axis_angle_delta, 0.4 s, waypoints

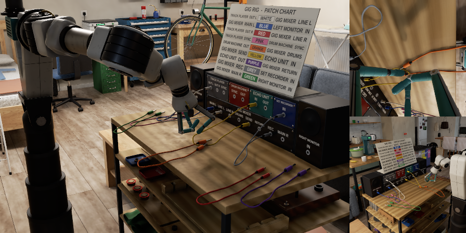R 482 -287 52, 38 16 -91, -67 73 -15, 26, tips 0 -15 167, -24 -14 136, -13 7 167. Base. Camera -212 -1421 569, 45 84 -31, 88 -48 -2

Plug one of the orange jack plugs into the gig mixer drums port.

position: 0.0 0.0 -1.0; gripper: 3.0; thumb: 0.0 0.0 -0.1; index: -0.8 -0.5 -0.7; middle: 0.0 0.0 -0.1
base: 0.0 0.0 0.0
